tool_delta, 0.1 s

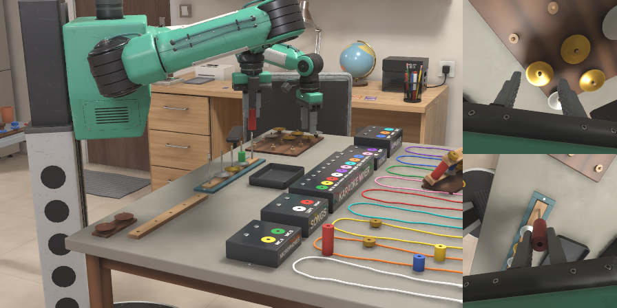R 52 413 1895, 0 100 0, 99 0 13, 22. L 245 510 2101, 0 100 0, -30 0 95, 56. Base. Camera 569, -1 27 96, 100 2 0

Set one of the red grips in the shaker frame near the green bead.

R500499510500500500491 L500500500 B500500500
